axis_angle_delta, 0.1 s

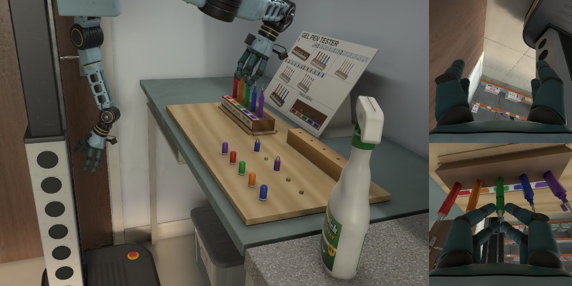R 476 -129 1062, -42 5 -91, -11 -99 0, 13, tips 19 -15 130, 19 15 131, -19 7 131, -19 -9 130. L -20 283 643, -51 8 -86, 27 -93 -25, 112, tips 19 66 131, 19 -66 131, -19 -66 131, -19 66 131. Base. Camera 15 -1149 1323, 32 86 -40, 94 -32 5

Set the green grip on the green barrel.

right position: 0.3 -0.6 0.1; rotation: 0.00 0.00 1.00 34.3; gripper: 1.9; thumb: 0.0 -0.3 0.0; index: 0.0 0.3 0.0; middle: 0.0 0.7 0.0; ring: 0.0 -0.6 0.0
left position: 0.0 0.0 0.0; ring: 0.0 0.0 0.0
base: 0.0 0.0 0.0
